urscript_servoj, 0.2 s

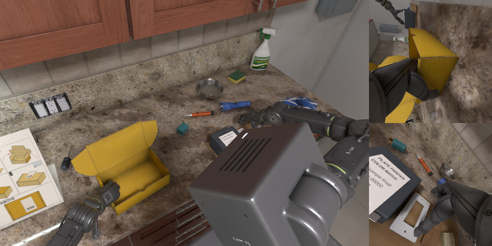R joints 94 92 -117 98 74 -31 19, 453 -508 77, 0 0 -100, 100 -6 0, 81, tips 13 -13 102, 18 89 104, 3 91 105, -11 90 102, -24 87 86. L joints 43 53 -69 109 47 -31 -41, 520 134 38, 64 5 -77, -6 100 1, 28, tips 12 -18 104, 18 -60 105, 3 -59 105, -11 -60 102, -23 -61 92. Torso joints 836. Base. Camera 43 165 868, 55 -42 -73, -57 -82 4
servoj([1.6425, 1.6112, -2.0490, 1.7176, 1.2938, -0.5392, 0.3265]) # right
rq_move(0) # right
set_thumb([0.013, -0.013, 0.102]) # right
set_index([0.018, 0.089, 0.104]) # right
set_middle([0.003, 0.091, 0.105]) # right
set_ring([-0.011, 0.090, 0.102]) # right
set_little([-0.024, 0.087, 0.086]) # right
servoj([0.7535, 0.9222, -1.2055, 1.9055, 0.8289, -0.5443, -0.7099]) # left
rq_move(165) # left
set_thumb([0.012, -0.018, 0.104]) # left
set_index([0.018, -0.060, 0.105]) # left
set_middle([0.003, -0.059, 0.105]) # left
set_ring([-0.011, -0.060, 0.102]) # left
set_little([-0.023, -0.061, 0.092]) # left
set_torso([0.836])
set_base([0.000, 0.000, 0.0000])

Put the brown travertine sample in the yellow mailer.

servoj([1.6178, 1.6344, -2.0559, 1.6345, 1.3925, -0.4943, 0.2219]) # right
rq_move(1) # right
set_thumb([0.013, -0.008, 0.104]) # right
set_index([0.017, 0.088, 0.105]) # right
set_middle([0.003, 0.090, 0.105]) # right
set_ring([-0.011, 0.089, 0.102]) # right
set_little([-0.024, 0.088, 0.086]) # right
rq_move(164) # left
set_index([0.019, -0.059, 0.105]) # left
set_middle([0.003, -0.060, 0.105]) # left
set_ring([-0.011, -0.059, 0.102]) # left
set_base([0.000, 0.000, 0.0001])
